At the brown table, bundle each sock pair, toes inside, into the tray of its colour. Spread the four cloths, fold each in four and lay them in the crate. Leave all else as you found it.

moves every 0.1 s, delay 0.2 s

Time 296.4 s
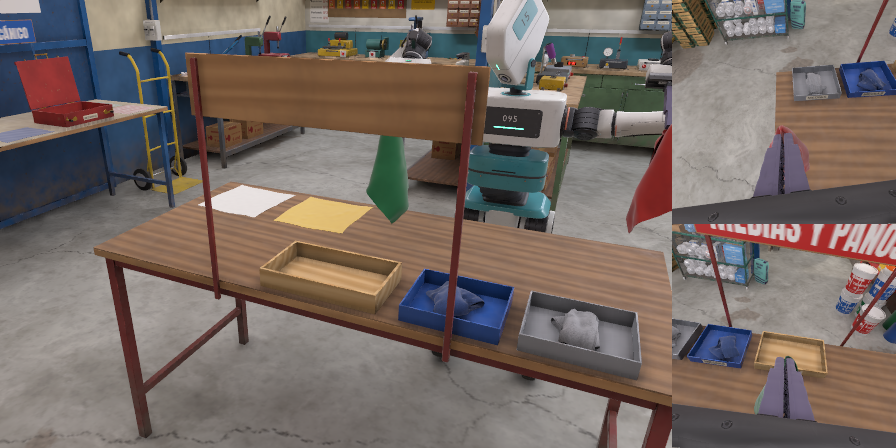C523 R541571635466564431410500544003e532573733 L722577595477576440406499535003e778585655

R494500506 L520505504502498499500
R496500504 L513504502
L506502501
hold
hold
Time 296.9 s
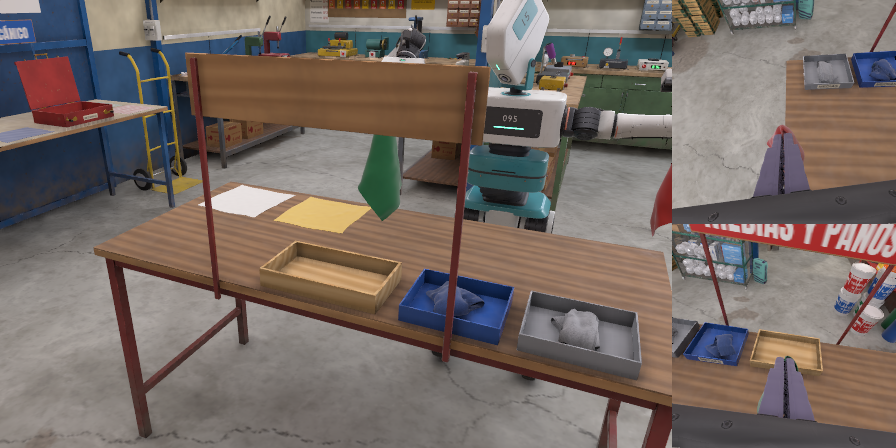C523 R537570639466564431410500544003e531574737 L734580597480579441405500532003e782590660

L500500500
hold
hold
hold
hold
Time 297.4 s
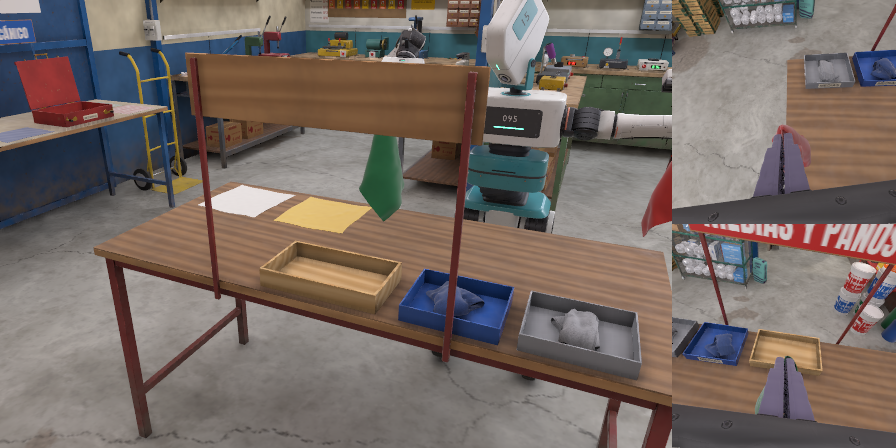C523 R537571639466564431410500544003e531574737 L735580597481579441405500531003e782590660

L497503500501499500500
L493507500501499499500
L489512500501499498500
L486515500502498498500
L482518500503498498500
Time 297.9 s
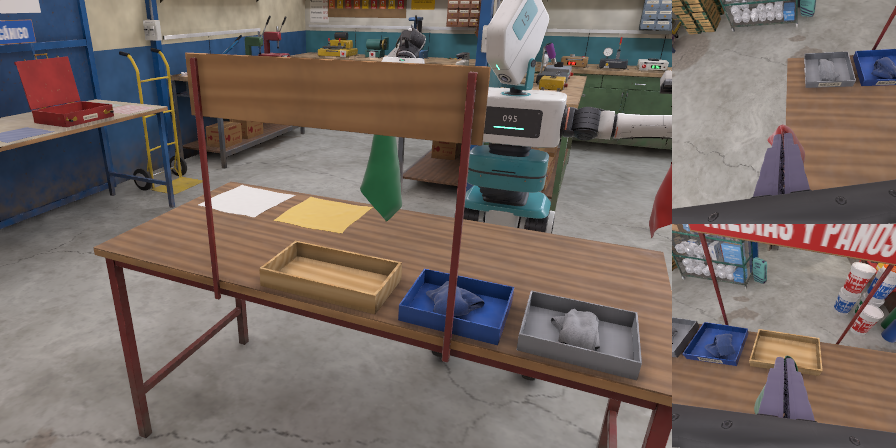C523 R537570639466564431410500544003e531574737 L733582597482579442405501531003e782590660

L480520500503498497500
L479521501503498496500
L479520501503498497500
L478520500503498497500
L478520500503498496500
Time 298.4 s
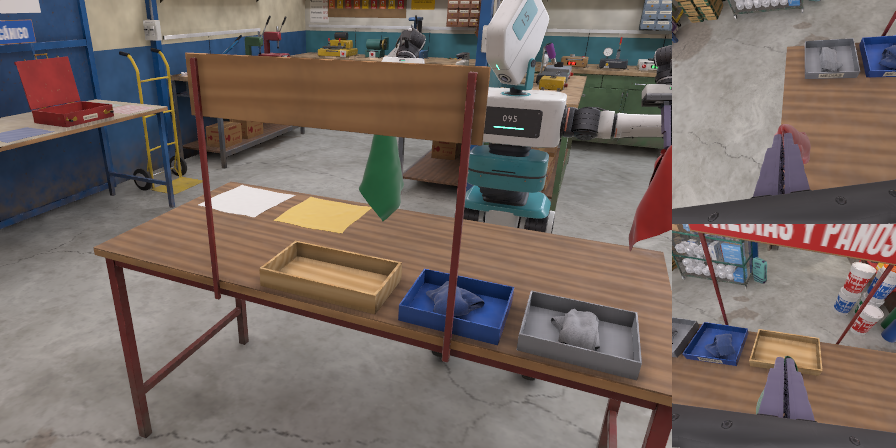C523 R537570639466564431410500544003e531574736 L724592598489583445404505527003e780589657

L478519500503498496500e489489487
L478519500503498496500
L478518499503498496500
L477519499503498496500
L477518500503497496500
